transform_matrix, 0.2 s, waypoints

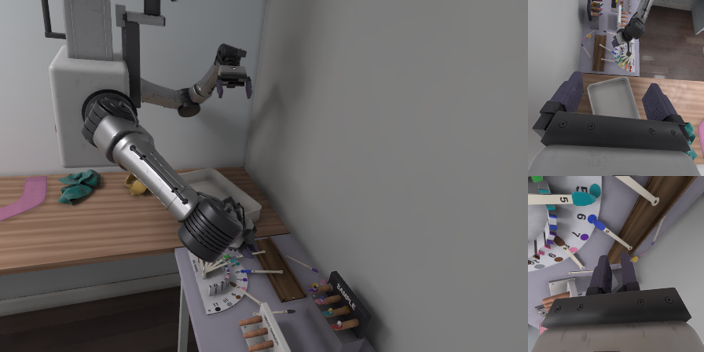R 426 -303 901, 51 -10 -86, 72 59 36, 18. L 453 83 1306, -4 -80 -60, -100 8 -4, 94. Base. Camera 49 -1103 1614, 39 81 -45, 92 -36 14
right matrix: -0.467 0.724 0.508 0.426 0.802 0.589 -0.103 -0.303 -0.373 0.359 -0.855 0.901; gripper: 0.018
left matrix: -0.077 -0.996 -0.038 0.453 -0.598 0.076 -0.798 0.083 0.798 -0.039 -0.602 1.306; gripper: 0.094
base: 0.000 0.000 0.000

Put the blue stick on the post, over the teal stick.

right matrix: -0.679 0.518 0.521 0.447 0.529 0.837 -0.143 -0.308 -0.510 0.179 -0.841 0.899
